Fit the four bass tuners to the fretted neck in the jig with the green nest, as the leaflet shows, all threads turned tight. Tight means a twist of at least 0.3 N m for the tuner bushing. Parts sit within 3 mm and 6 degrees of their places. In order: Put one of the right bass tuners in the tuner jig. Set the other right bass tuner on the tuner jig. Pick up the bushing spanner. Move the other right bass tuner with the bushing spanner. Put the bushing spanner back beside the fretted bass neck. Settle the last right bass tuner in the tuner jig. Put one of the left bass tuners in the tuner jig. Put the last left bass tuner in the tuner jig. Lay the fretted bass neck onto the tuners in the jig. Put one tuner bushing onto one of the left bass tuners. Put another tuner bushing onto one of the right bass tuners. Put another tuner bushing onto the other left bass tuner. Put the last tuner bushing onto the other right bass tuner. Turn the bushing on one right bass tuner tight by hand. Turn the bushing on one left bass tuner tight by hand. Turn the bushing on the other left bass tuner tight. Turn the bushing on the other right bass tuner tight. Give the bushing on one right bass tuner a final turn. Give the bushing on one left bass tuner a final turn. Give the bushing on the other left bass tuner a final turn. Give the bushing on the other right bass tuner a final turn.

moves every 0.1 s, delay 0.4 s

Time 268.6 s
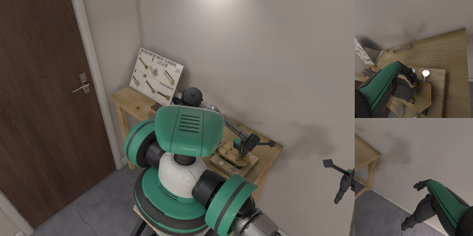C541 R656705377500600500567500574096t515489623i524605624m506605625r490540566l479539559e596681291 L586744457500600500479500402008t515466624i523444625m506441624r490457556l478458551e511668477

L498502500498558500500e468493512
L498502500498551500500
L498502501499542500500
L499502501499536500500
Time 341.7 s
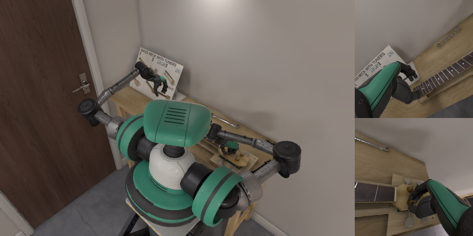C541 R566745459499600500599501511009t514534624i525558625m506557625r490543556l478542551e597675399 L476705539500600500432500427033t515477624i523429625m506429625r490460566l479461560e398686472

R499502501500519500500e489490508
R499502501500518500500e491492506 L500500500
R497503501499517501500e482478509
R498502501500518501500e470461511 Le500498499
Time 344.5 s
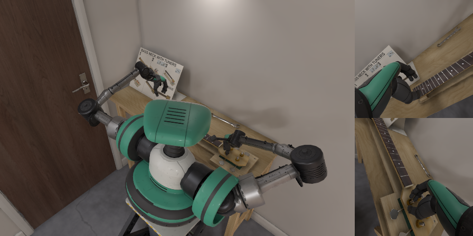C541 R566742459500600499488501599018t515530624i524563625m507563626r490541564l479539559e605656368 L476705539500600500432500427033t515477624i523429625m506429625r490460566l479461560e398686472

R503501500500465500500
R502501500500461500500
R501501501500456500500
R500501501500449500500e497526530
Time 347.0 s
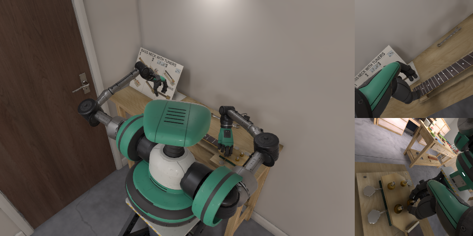C541 R566745460499600500496500400013t515531625i524560625m507558626r490540566l479539560e589681409 L476705539500600500432500427033t515477624i523429625m506429625r490460566l479461560e398686472

Rt502517495i499494498m499493497
Rr500500497l501500497
R501501500500517500500r500500497l501501497
R501501499500540500500t501514496r500500497e512507489
R502501499499557500500i498494498r500500497l500500498
R503501499499562500500t503514496r500500497l500500498e525504472
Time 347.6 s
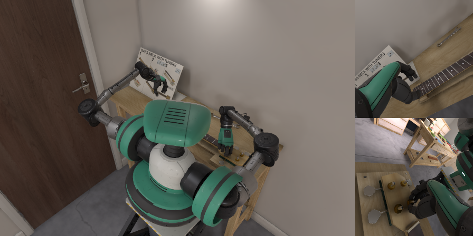C541 R566745460499600500496500400011t515533624i524560625m506558625r490540563l479539558e588681409 L476705539500600500432500427033t515477624i523429625m506429625r490460566l479461560e398686472

R502501499499563500500
R502500498500563499500t507513496r500501497l500501498e531499455
R502500498500563500500
R502500498500563501500e526494447
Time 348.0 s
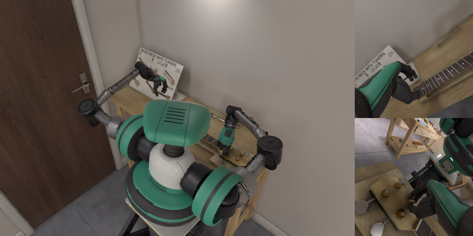C541 R566745460499600500444499417010t512533624i524559625m506558625r491540560l479539555e595684402 L476705539500600500432500427033t515477624i523429625m506429625r490460566l479461560e398686472

R502500498500563501500r499501499l500501499
R501500497500563501500e515481451
R500500497500557501500
R499499497500548501500t507512497i499493498r500501499l500501499
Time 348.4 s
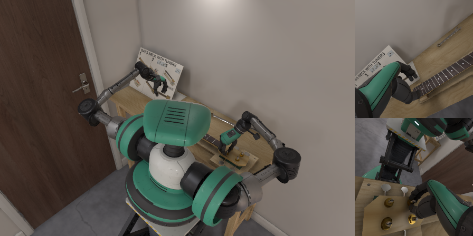C541 R566746460500600500401500487009t512534624i523559625m506558625r491541557l479540552e606683384 L476705539500600500432500427033t515477624i523429625m506429625r490460566l479461560e398686472

R498499498500542501500e498464485
R498499498500538501500
R497500497500533501500
R497500497500530501500e494481501
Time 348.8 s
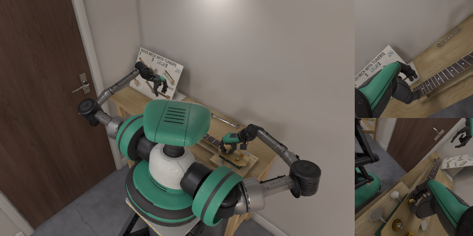C541 R566746459500600500423500563009t512535623i523560625m506558625r490541557l478541552e611675368 L476705539500600500432500427033t515477624i523429625m506429625r490460566l479461560e398686472

R497500497499529500500e501503499
R496501497499534500500e508526497 Le499498499
R497501498500544500500e508537504
R497501498500554501500 Le499502501
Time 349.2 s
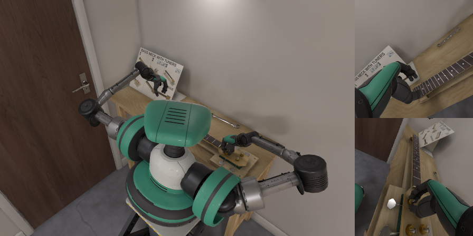C541 R567746459500600500462500593009t513535624i524560625m506558625r490542556l478542551e608662367 L476705539500600500432500427033t515477624i523429625m506429625r490460566l479461560e398686472

R497501499500559501500
R496501500500561500500t506510497i498491497r500501500
R497501500499562500500e480506556
R497501500499562500500e474503557
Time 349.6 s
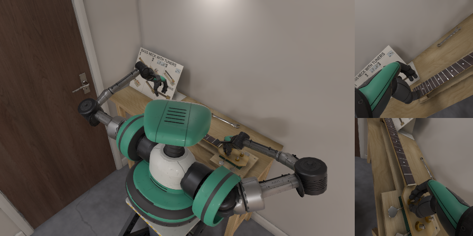C541 R566746459500600499514501599009t513536624i524560625m506558626r490542556l478542551e610672369 L476705539500600500432500427033t515477624i523429625m506429625r490460566l479461560e398685472

R498501501499562500500e472505552
R497502501499562500500e468495547
R498502501499563500500e469492539
R499502501499558500500e472493531
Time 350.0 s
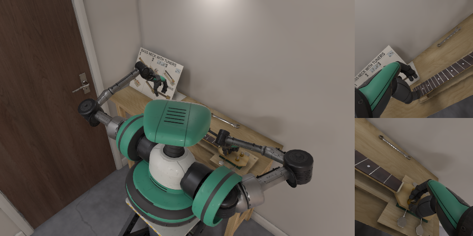C541 R566746459499600500583501556009t514535624i524560625m506558625r490543556l478542551e603675389 L476705539500600500432500427033t515477624i523429625m506429625r490460566l479461560e398686472

R499502501499543500500e480494520
R499502501500529500500e487495512
R500502501500522500500e490494508
R500502501500520500500e490492507
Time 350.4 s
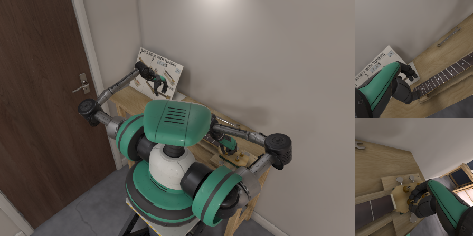C541 R566745459500600500597500474009t514535624i524560625m506558625r490543556l478542551e592673404 L476705539500600500432500427033t515477624i523429625m506429625r490460566l479461560e398686472

R498503501500520500500t507511496m500493497e475466511 Le500501500
R499502501501519500500e468459512
R500502501501513500500e477472507
Le499500500
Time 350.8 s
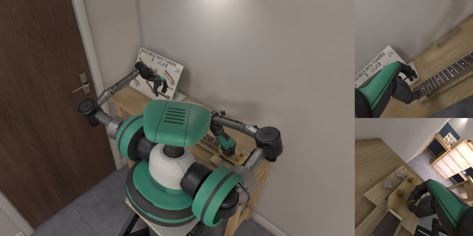C541 R566745459500600499578500438008t514535624i524560625m506557625r490543556l478542551e587670409 L476705539500600500432500427033t515477624i523429625m506429625r490460566l479461560e398686472

hold
hold
R500502501501501500500
hold
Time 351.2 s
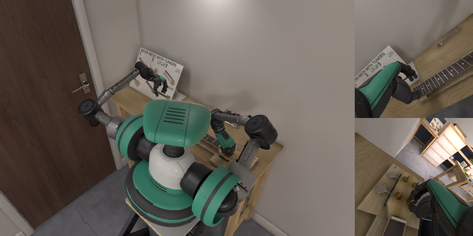C541 R565745459500600499564500423008t514535624i524560625m506557625r490543556l478542551e578659411 L476705539500600500432500427033t515477624i523429625m506429625r490460566l479461560e398687472

hold
R501500501t504506499i499496499m500497499
R501498501500497500500t500499500i500499500m500499500
R500491501501477500500i500501500m500501500e506491491
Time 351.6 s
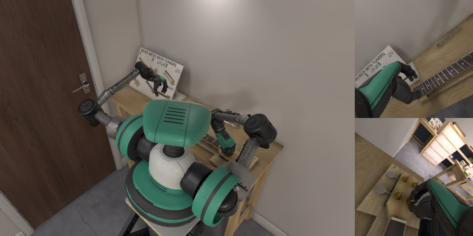C541 R566745459500600500563500423008t514535624i524560625m506556625r490543556l478542551e578659411 L476705539500600500432500427033t515477624i523429625m506429625r490460566l479461560e398686472

R500484501501455500500t500498500i500502500m500502500
R500480499501441500500t500498500i500502500m500503500e516477474
R500480499501439499500m500505500r500499502l500499501e526486468
R501487500501439499500t501498500m500505500r500497503l500500503e535498463
R504494502501439500500r500498506l500499503e534502460
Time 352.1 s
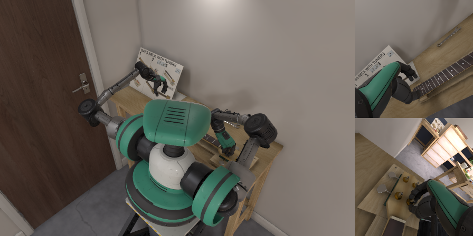C541 R565743460499600500578501437010t514534624i524560625m506557625r490543556l478542551e580656408 L476705539500600500432500427033t515477624i523429625m506429625r490460566l479461560e398687472

R505499504501439500500i499500500r500499504l501498506e531499455
R505499504501439500500t501499501r500500503e529501451
R505500503501439500500r500500502l500500503e527505449
R506499503502440500500r500500502l500500502e523507450
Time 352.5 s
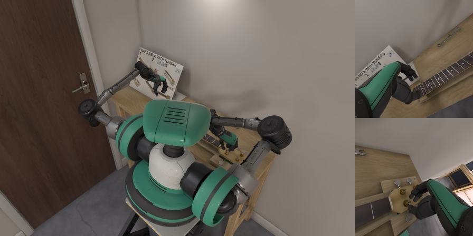C541 R566737460499600499596501527016t514531624i524563625m506563625r490540559l478541553e592652394 L476705539500600500432500427033t515477624i523429625m506429625r490460566l479461560e398687472

R505499503502447500500r500500502e516508461
R505500503501456500500r500500502e510507474
R505501503500461501500r500500502e506506484
R505500504501464501500r500500502l500499501
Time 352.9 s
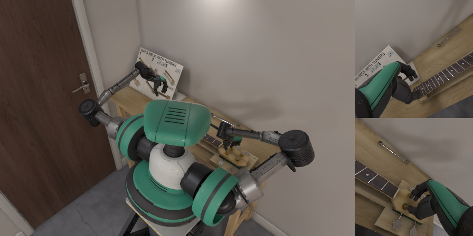C541 R568737461500600499552501585018t515530625i523563625m506563625r490540563l478540558e602653375 L476705539500600500432500427033t515477624i523429625m506429625r490460566l479461560e398687472

R505499505502466501500e510524493
R505499504501467501500e516544493
R506501503500465500500e515555498
R506501503500459500500e510560506
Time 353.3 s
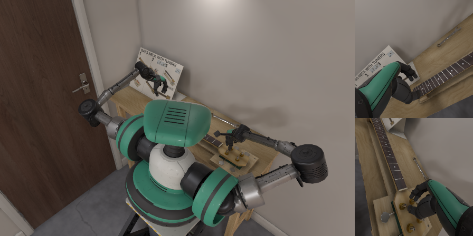C541 R569737462500600499492501600018t515530625i523563625m506563625r490540565l478540559e606656367 L476705539500600500432500427033t515477624i523429625m506429625r490460566l479461560e398687472

R505501504500454500500e502553520
R505501505500448500500
R505501506501442500500
R504501506501439500500e480510556
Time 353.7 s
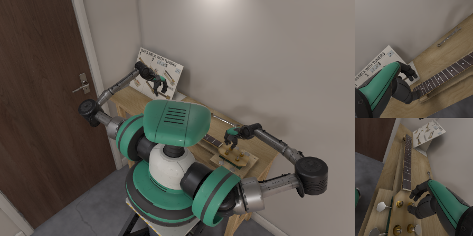C541 R571737464500600500447500585017t515530625i523563625m506563625r490540566l478539560e611675367 L476705539500600500432500427033t515477624i523429625m506429625r490460566l479461560e398687472

R503501506500438499500e473502560
R502500505500438499500e467494560
R500500503500438499500e463492555
R499502502501438498500
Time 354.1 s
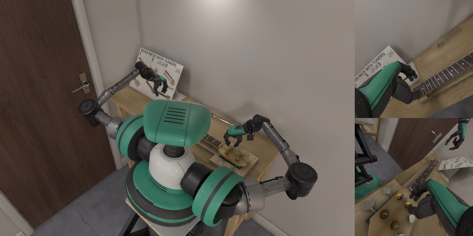C541 R573737466499600500401499516017t515530625i523563625m506563625r490540566l478539560e607687383 L476705539500600500432500427033t515477624i523429625m506429625r490460566l479461560e398686472

R499507501501438497500
R499514501500438497500e468491531
R499517501500439497500e474484523 Le499498499
R501515501500455498500
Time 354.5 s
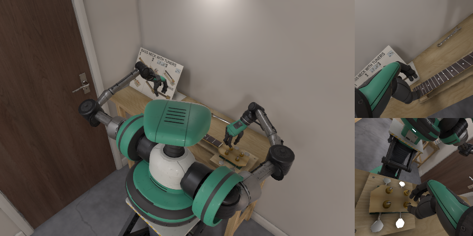C541 R573738467498600501423499436017t515530625i523563625m506563625r490540566l478539560e593685404 L476705539500600500432500427033t515477624i523429625m506429625r490460566l479461560e398686472

R501510500500478498500
R502506499500494498500
R501502500
hold
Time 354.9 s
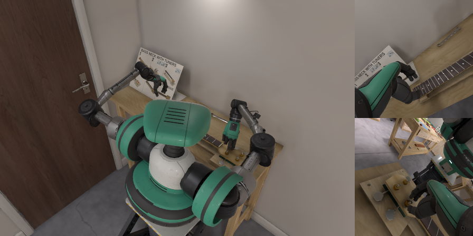C541 R572744467498600500491500400017t515530625i523563625m506563625r490540566l478539560e583682413 L476705539500600500432500427033t515477624i523429625m506429625r490460566l479461560e398686472

hold
Rt500502500i500499500m501499500
Rt500506500i500495500m501495500
R500501500
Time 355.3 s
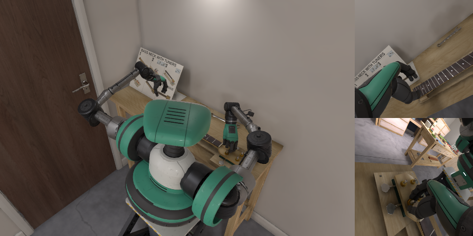C541 R573745467499600500496500400017t515531625i523563625m506563625r490540566l478539560e583683413 L476705539500600500432500427033t515477624i523429625m506429625r490460566l479461560e398686472

Rt500501500i500497500m500495500
Ri500500499m500495500
Rm500494500
Rt500501499
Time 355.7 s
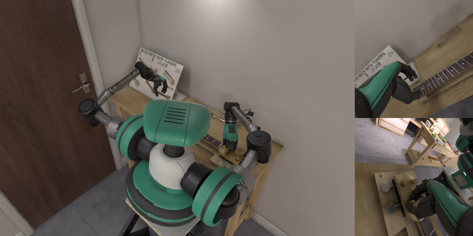C541 R573745467500600500496500400014t515532625i524561626m507561625r490540566l478539560e583682413 L476705539500600500432500427033t515477624i523429625m506429625r490460566l479461560e398686472

Rm499493499
Rt500507498i500499500m499497498
Rt501513497i499496499m499495497r500500498l501501498
R501502501500501500500t502518495i499494498m500493496r500500497
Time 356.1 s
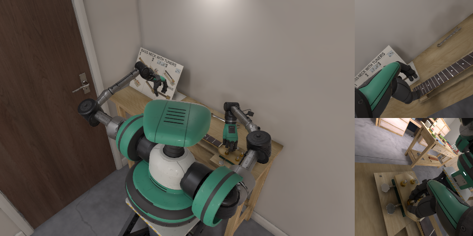C541 R573745467500600500496500400013t515531625i524561625m507557626r490540566l478539560e583683413 L476705539500600500432500427033t515477624i523429625m506429625r490460566l479461560e398686472

R502501500500517500500i499494498l501501497
R502501500500540500500r500500497l501500497e510507492
R503502499500556500500r500500497
R503501499500561500500l500500498e528506475
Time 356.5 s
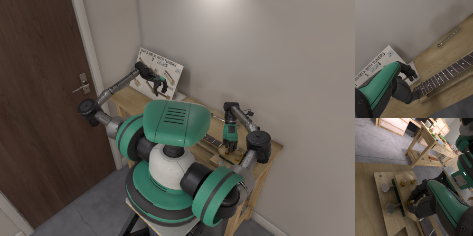C541 R573745467500600500496499400009t515534624i524560625m506556625r490540564l479539558e583683413 L476705539500600500432500427033t515477624i523429625m506429625r490460566l479461560e398686472

R503501498500562500500m499493497r500500497l500500498
R503501498500562500500e537502457
R503501497500562501500r500500497l500501498
R503501497500562501500e534496446
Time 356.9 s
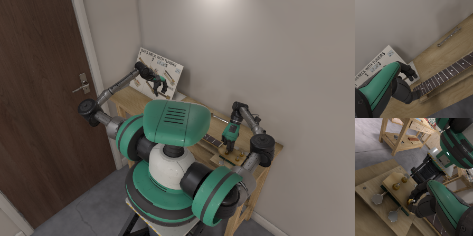C541 R573745468500600500436500423009t514534625i524559625m507556625r491540561l479539555e589685408 L476705539500600500432500427033t515477624i523429625m506429625r490460566l479461560e398686472

R502500496500562501500
R501500496499562501500t504515495r499501499l500501498e523486447
R500500496500558501500e516481454
R499500496500552501500e509475465
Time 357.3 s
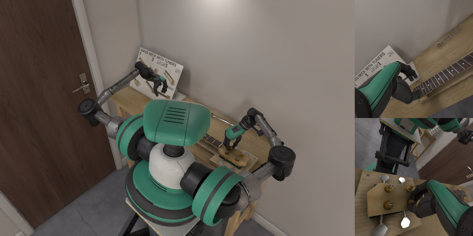C541 R573745468500600500400500497009t514534624i524559625m506556625r491540558l479540553e603685390 L476705539500600500432500427033t515477624i523429625m506429625r490460566l479461560e398686472

R498500496500547502500i499494498r500501499l500501499e502466477
R498500497500540502500e496459490
R497500497500534501500
R496500497500532501500i498493498r500502499e490466504
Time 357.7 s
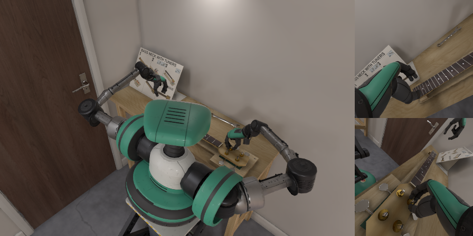C541 R574746467501600500428501569009t514535624i524560625m506556626r490541557l478541551e610678373 L476705539500600500432500427033t515477624i523429625m506429625r490460566l479461560e398686472

R495500497499532501500e496486501
R495501497498535501500e504512500
R496501498499539501500e507527503 Le499499500
R496501498500544501500e502521512
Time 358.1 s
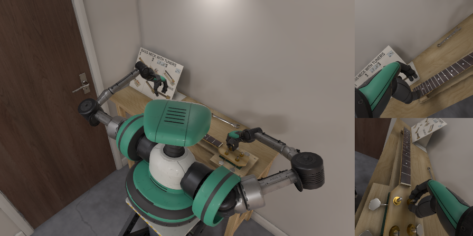C541 R574746467500600500471500596009t514535624i524560625m506556626r490542556l478542551e607663371 L476705539500600500432500427033t515477624i523429625m506429625r490460566l479461560e398686472

R496501499499551501500e495511527
R495501500499557501500e486503543
R495501501499560500500e481503550
R496501501499561500500e476504552
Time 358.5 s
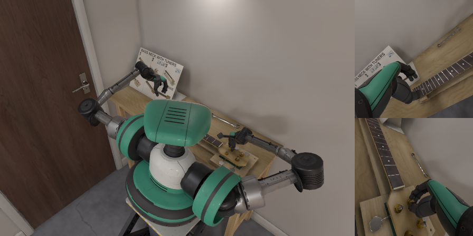C541 R574745467500600500532500595009t515535624i523561625m506556626r490543556l478542551e609669372 L476705539500600500432500427033t515477624i523429625m506429625r490460566l479461560e398686472

R497501501499561501500e471503551
R497501501499561501500
R498501502499561500500e472514540
R499502502499562500500
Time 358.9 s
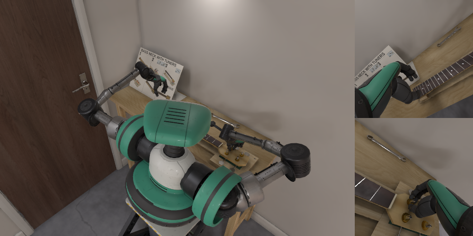C541 R573745467500600500586500550009t515535624i523560625m506556626r490543556l478542551e602670389 L476705539500600500432500427033t515477624i523429625m506429625r490460566l479461560e398685472

R499502502499562501500e473508529
R499502502499554501500e473494524
R500501502500533500500
R500501501500513500500
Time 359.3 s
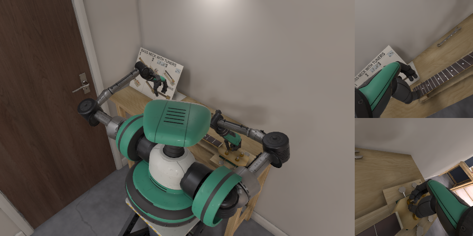C541 R573745467500600500591500459008t515534624i523560625m506556625r490543556l478542551e591675405 L476705539500600500432500427033t515477624i523429625m506429625r490460566l479461560e398685472

hold
hold
R501500501t503513496i499494498m500494497
R501498501501496500500t501506499i500497499m500497499
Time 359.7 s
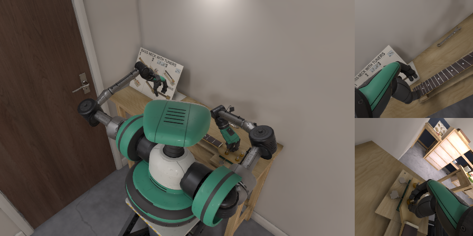C541 R572745467500600499568499427008t515534624i523560625m506556625r490543556l478542551e584674411 L476705539500600500432500427033t515477624i523429625m506429625r490460566l479461560e398686472

R501492501501477500500t500499500i500501500m500501500e506484491
R501487501501455500500e511472483
R500487500501442500500t500498500i499501500m500502500
R499493498501439500500t500496500i500503500m500504500r500499501l500500501
R499499498501439500500t500497500i500502500m500506500r500498504l500498503e525483464
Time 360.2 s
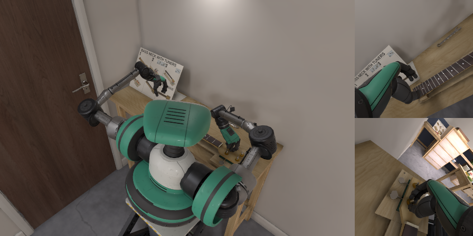C541 R572745467500600500571500430009t515534625i524561625m506556626r490543556l478542551e585672410 L476705539500600500432500427033t515477624i523429625m506429625r490460566l479461560e398686472

R500499499501439500500l500499503
R500500499501439499500r500498507l500499504e525489456
R500499499501440500500r500500504l501497504
R500499498501440500500r500500504l501498504e523500451
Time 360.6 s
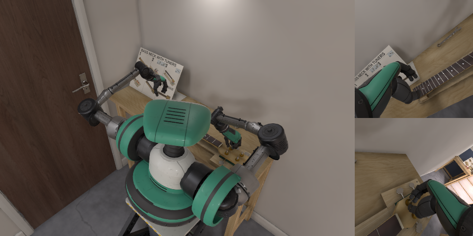C541 R573742467499600500600501501015t515531624i523563625m506559626r490543556l478542551e593663399 L476705539500600500432500427033t515477624i523429625m506429625r490460566l479461560e398685472

R501499498501441500500r500500502l501499504
R502499500502448500500r500500502e512499464
R502500500501457501500r500500502
R501499501501463501500r500500502
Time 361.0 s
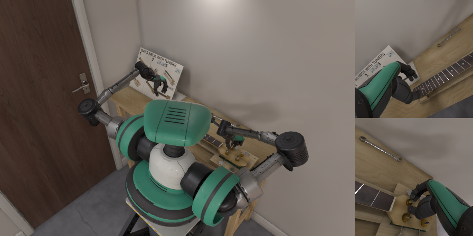C541 R572742467500600499566501575018t515531624i523564625m506563626r490541563l478539556e603660381 L476705539500600500432500427033t515477624i523429625m506429625r490460566l479461560e398685472

R502499501501465501500
R502499502501466501500e510526491
R503500501501466500500e513546492
R503501500500464500500e511555497
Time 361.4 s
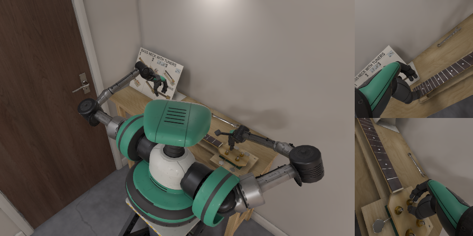C541 R573742466501600499503501600018t515530624i523564625m506563626r490541565l479539559e606660371 L476705539500600500432500427033t515477624i523429625m506429625r490460566l479461560e398685472

R503500500500458500500e505554506
R502501500500452500500
R501501500500446500500
R500500501500442500500
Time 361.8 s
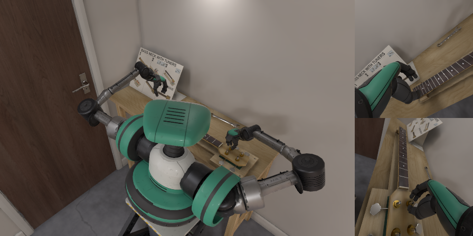C541 R573742467500600500456500590018t515530624i523564625m506563626r490541566l479539559e611675368 L476705539500600500432500427033t515477624i523429625m506429625r490460566l479461560e398685472

R499500502500439500500e478508554
R499501502500439499500
R499500501500439499500e468493555
R499501501500439499500
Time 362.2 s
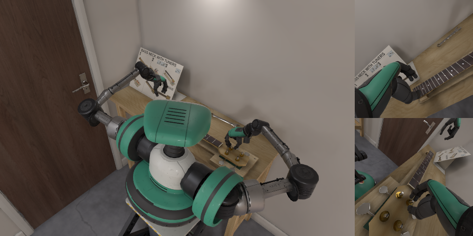C541 R574742467500600500409500542018t515530624i523564625m506563626r490541566l479539559e608688380 L476705539500600500432500427033t515477624i523429625m506429625r490460566l479461560e398686472

R499499501500438498500e463490545
R499500501500438498500
R500503501501439497500e470487528
R500508500501441498500e478485519
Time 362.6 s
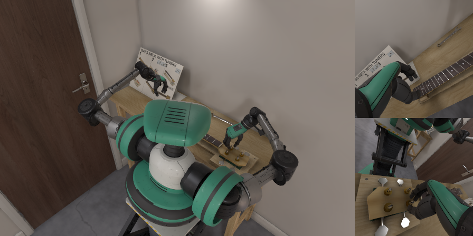C541 R573742467498600500408499460018t515530624i523564625m506563626r490541566l479539559e596688400 L476705539500600500432500427033t515477624i523429625m506429625r490460566l479461560e398686472

R500508500500458497500e486487511
R501509500499480497500e492496506
R502505500500495498500
hold
